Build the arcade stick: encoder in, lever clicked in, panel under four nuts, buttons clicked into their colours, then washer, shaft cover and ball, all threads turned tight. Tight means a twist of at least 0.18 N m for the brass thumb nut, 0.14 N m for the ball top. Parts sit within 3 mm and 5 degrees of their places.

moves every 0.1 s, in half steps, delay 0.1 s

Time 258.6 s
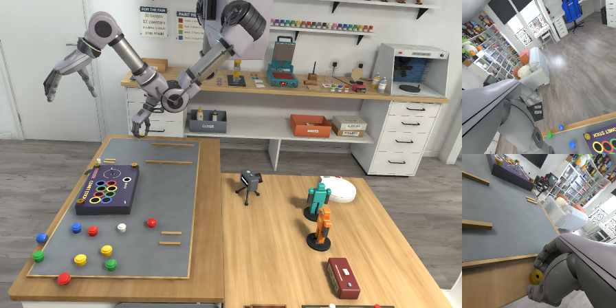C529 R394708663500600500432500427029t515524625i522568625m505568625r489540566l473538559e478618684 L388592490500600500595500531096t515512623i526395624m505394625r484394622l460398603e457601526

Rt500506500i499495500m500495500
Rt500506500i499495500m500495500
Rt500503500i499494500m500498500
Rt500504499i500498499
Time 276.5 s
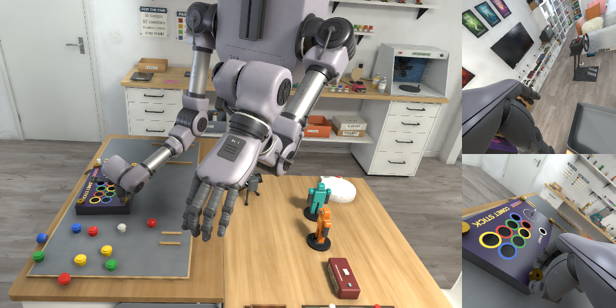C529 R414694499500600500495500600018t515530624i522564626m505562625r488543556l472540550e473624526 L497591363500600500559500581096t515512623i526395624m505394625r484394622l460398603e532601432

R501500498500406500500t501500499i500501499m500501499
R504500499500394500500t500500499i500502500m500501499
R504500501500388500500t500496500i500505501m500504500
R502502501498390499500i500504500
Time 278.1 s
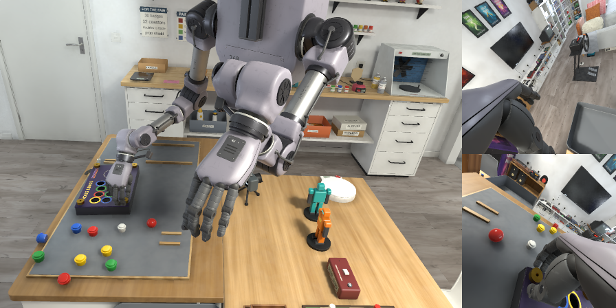C529 R414694500499600501493501400030t515524624i522569625m505569625r489540566l473538560e467618578 L497592363500600500559500581096t515512623i526395624m505394625r484394622l460398603e532601432

R500498500499388496500
R501498498499390496500
R501498498501390496500
R501498498501390496500
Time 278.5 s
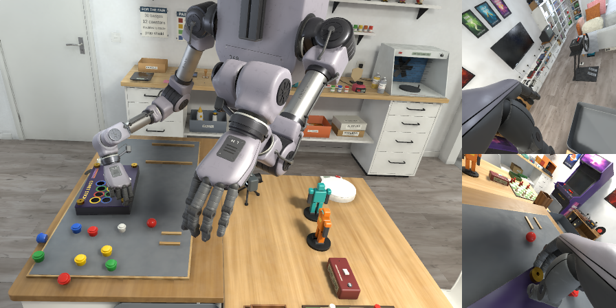C529 R414694500498600500575501433030t515524624i522569625m505569625r489540566l473538560e450619561 L497592363500600500559500581096t515512623i526395624m505394625r484394622l460398603e532601432

R501498496501388496500
R501498498503388499500
R503498497503400499500
R503498497503440497500
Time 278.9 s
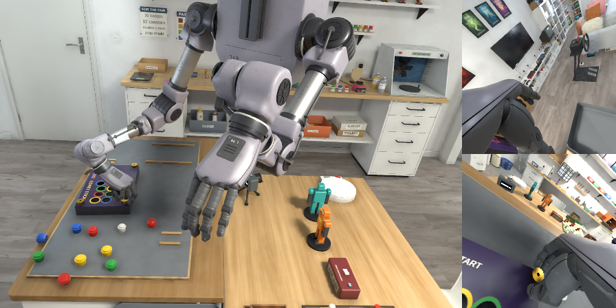C529 R414694500499600499600501500030t515524624i522569625m505569625r489540566l473538560e449620543 L497591363500600500559500581096t515512623i526395624m505394625r484394622l460398603e532601432

R503498499503480499500
hold
hold
R501500498
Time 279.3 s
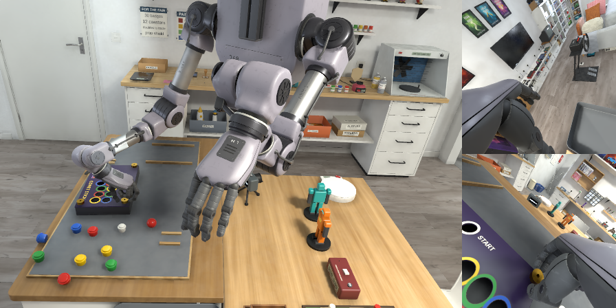C529 R414693500500600500596500526030t515524624i522569625m505569625r489540566l473538560e451620535 L497592363500600500559500581096t515512623i526395624m505394625r484394622l460398603e532601432

hold
R501502498
hold
hold
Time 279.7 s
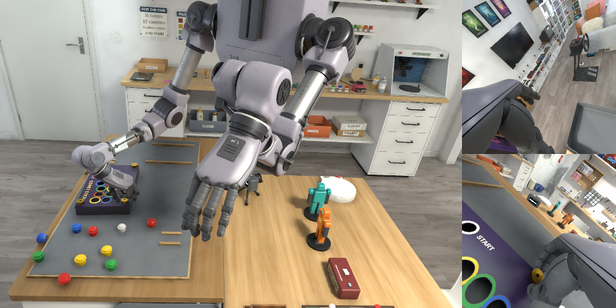C529 R414694499500600500597500526030t515524624i522569625m505569625r489540566l473538560e451620535 L497592363500600500559500581096t515512623i526395624m505394625r484394622l460398603e532601432

hold
R500502500t500502500i500499500m500499500
Rt500504500i500496500m500496500
R502502501t500504500
R502500501500502500500t500504500i500496500m500496500
Rt500499500i500501500m500501500
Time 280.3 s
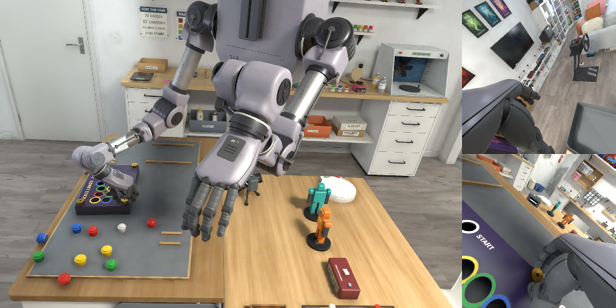C529 R414694499500600500597500526022t515528624i522566625m505565625r489540566l473538560e451620535 L497592363500600500559500581096t515512623i526395624m505394625r484394622l460398603e532601432

Rt502522493i499490497m500491496r500500499l500500499
Rt505541480i498479492m500481491r500500497l500500497
R500500500500510500500t507549469i498474488m500475487
R502500501500548500500t507546472i498476489m500478488r500500497l500500498
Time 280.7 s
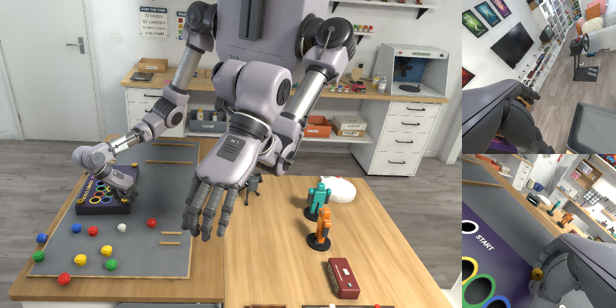C529 R414694499500600500597500525016t515532624i522563624m505563624r489540565l473538558e451620535 L497592363500600500559500581096t515512623i526395624m505394625r484394622l460398603e532601432

R501500503500586500500t506542476i498477491m500479490r500500497l500500498
R502500501500606500500t506538481i498480493m500482492l500500498
R502500501498612499500t506531486i499484495m500485494r500500497l500500498
R502500501498610499500t505524491i499488496m500489496l500501498
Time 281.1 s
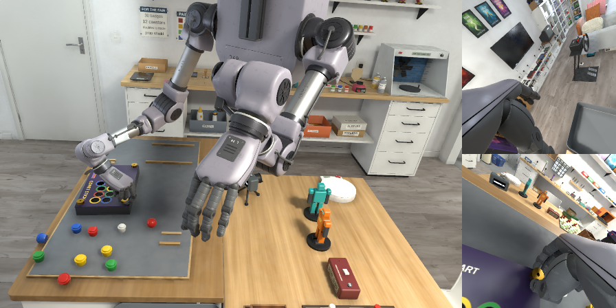C529 R414694500499600501593501462016t514532623i522563625m505563624r489540561l473538555e449619556 L497592363500600500559500581096t515512623i526395624m505394625r484394622l460398603e532601432

R503500499498608499500t504517494i499491497m500492497r500501497l500501498
R503502499497610501500t503512496i500494498m500495498r500501497l500501498
R502502501497612501500t502509498i500496499m500496499l500501498
R502500501499612502500t502510498i500495499r500501499
